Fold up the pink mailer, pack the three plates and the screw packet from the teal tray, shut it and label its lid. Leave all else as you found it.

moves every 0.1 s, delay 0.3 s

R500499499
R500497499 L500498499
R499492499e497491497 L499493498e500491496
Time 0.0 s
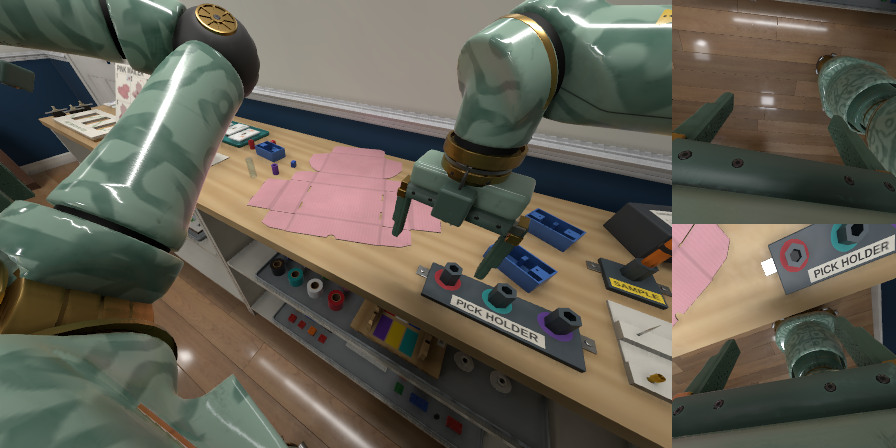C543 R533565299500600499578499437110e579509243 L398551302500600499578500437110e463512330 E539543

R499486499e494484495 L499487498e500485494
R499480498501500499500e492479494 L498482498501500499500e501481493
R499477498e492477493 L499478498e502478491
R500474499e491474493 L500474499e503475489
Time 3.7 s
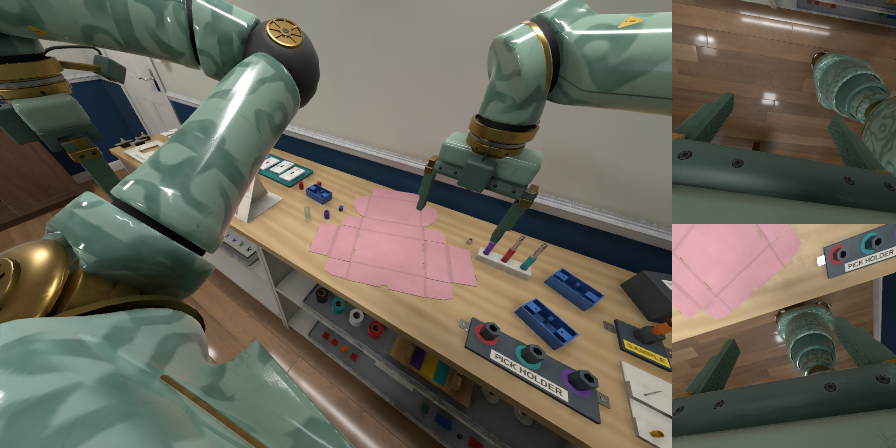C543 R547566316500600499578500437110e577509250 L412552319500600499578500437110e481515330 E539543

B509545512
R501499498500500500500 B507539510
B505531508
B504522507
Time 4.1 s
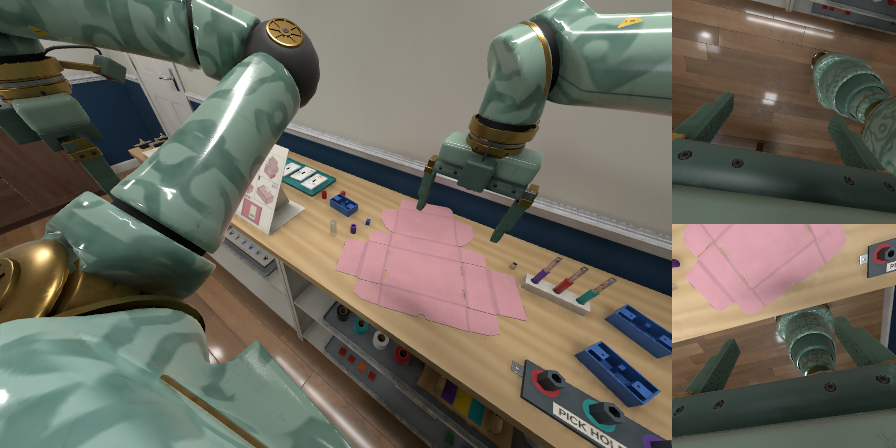C543 R547566316500600499578500437110e577509250 L412552319500600499578499437110e482514330 E539543

B503512504
hold
hold
hold
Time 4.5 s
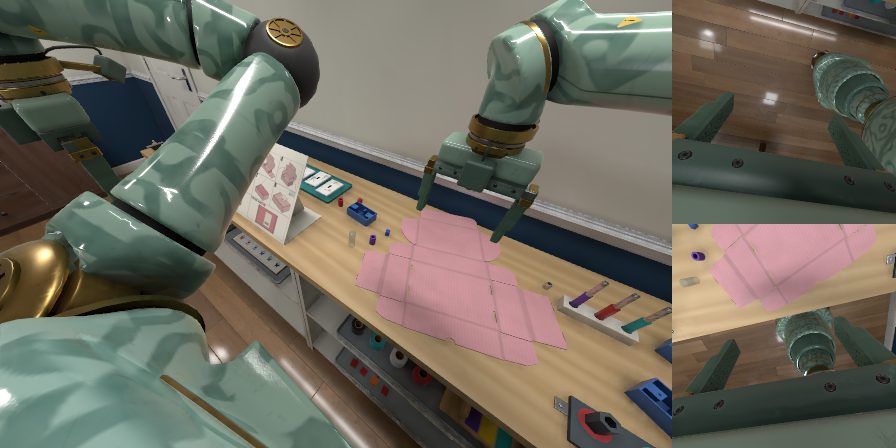C543 R547566316500600499578499437110e577509250 L412552319500600499578499437110e482514330 E540543

hold
R499500501
hold
hold
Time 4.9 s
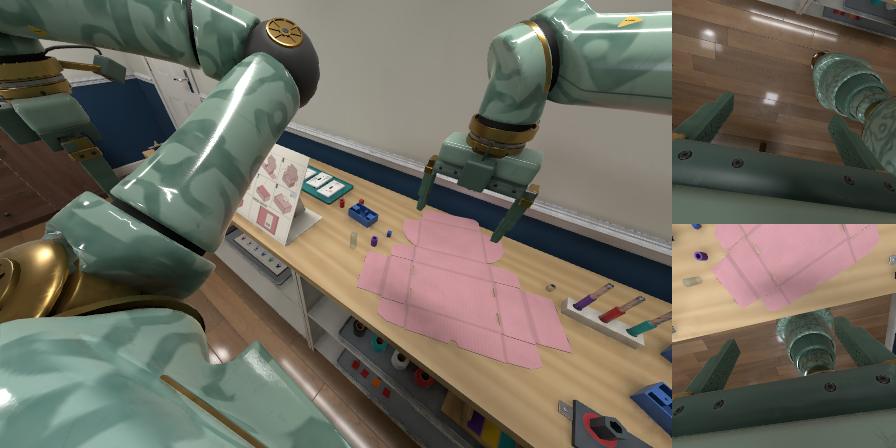C543 R547566316500600499578500437110e576509250 L412552319500600499578500437110e481514331 E539543

hold
hold
E499500
E486500
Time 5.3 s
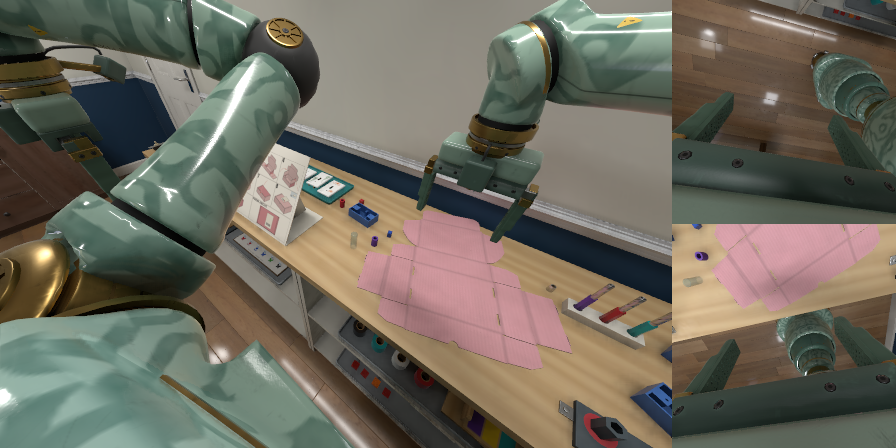C543 R547566316500600499578500437110e576509250 L412552319500600499578500437110e481514330 E539543

E459500
E425500
E397501
E383501
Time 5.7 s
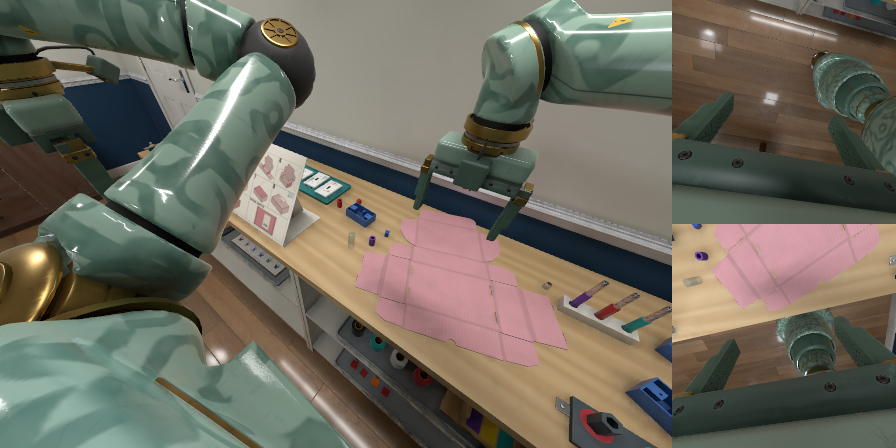C543 R544566318500600499580500439110e576509252 L409552316500600499580500440110e478514330 E538543

E387501
E409500
E443500
hold
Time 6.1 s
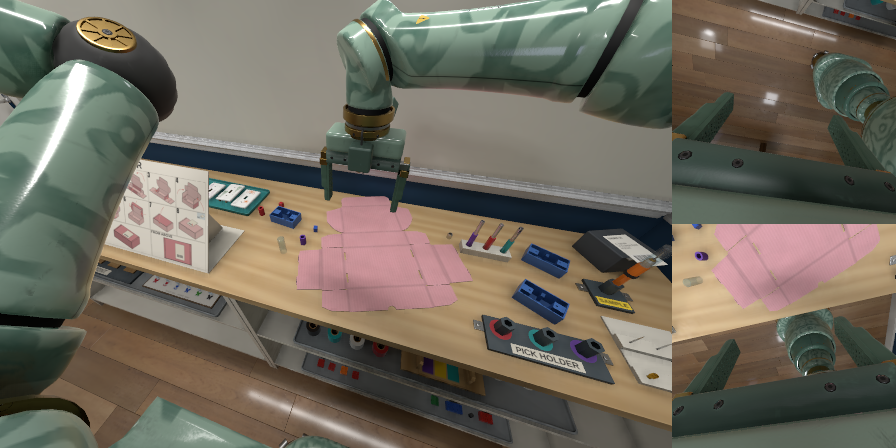C543 R501566329500600499598500478110e557509283 L379552271500600499598500479110e437514312 E513543

hold
hold
hold
hold
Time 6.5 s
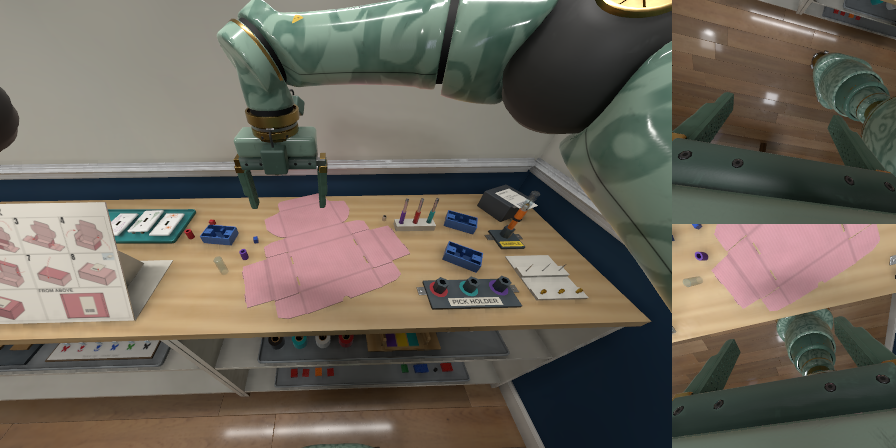C543 R476566326501600499600500504110e541509296 L372552239500600499600500504110e417514294 E498543

hold
R522502483487509500473 L504492469488492504473
R542504466474519501460 L509483438477485507460
R547502460469522501462 L518473433472482508460
R542497459467522501460 L525465438469482508460
R535492459466522501472 L531458446466482508471
